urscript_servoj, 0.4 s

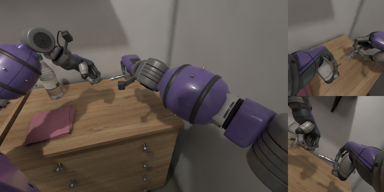R joints 109 -13 -86 64 -148 29 -127, 558 351 156, 27 48 -84, 52 65 55, 1, tips 18 34 107, 20 55 109, 6 45 62, -10 43 56. L joints 36 62 22 100 78 -86 43, 475 420 141, 1 -59 -81, -87 -41 28, 0, tips 18 -39 106, 20 -51 108, 6 -45 63, -10 -43 56. Torso joints 365. Camera 179 43 454, 66 39 -64, 51 -86 0
servoj([1.8978, -0.2313, -1.5065, 1.1164, -2.5880, 0.5094, -2.2227]) # right
rq_move(252) # right
set_thumb([0.018, 0.034, 0.107]) # right
set_index([0.020, 0.055, 0.109]) # right
set_middle([0.006, 0.045, 0.062]) # right
set_ring([-0.010, 0.043, 0.056]) # right
servoj([0.6219, 1.0843, 0.3825, 1.7524, 1.3532, -1.4975, 0.7465]) # left
rq_move(255) # left
set_thumb([0.018, -0.039, 0.106]) # left
set_index([0.020, -0.051, 0.108]) # left
set_middle([0.006, -0.045, 0.063]) # left
set_ring([-0.010, -0.043, 0.056]) # left
set_torso([0.365])

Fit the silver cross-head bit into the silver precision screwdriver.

servoj([1.8720, -0.2389, -1.4921, 1.1336, -2.6563, 0.5215, -2.1936]) # right
rq_move(255) # right
set_thumb([0.019, 0.043, 0.102]) # right
set_index([0.021, 0.046, 0.102]) # right
servoj([0.6692, 1.0898, 0.3293, 1.7250, 1.3734, -1.4947, 0.7540]) # left
set_thumb([0.018, -0.047, 0.102]) # left
set_index([0.021, -0.043, 0.103]) # left
set_ring([-0.010, -0.043, 0.055]) # left
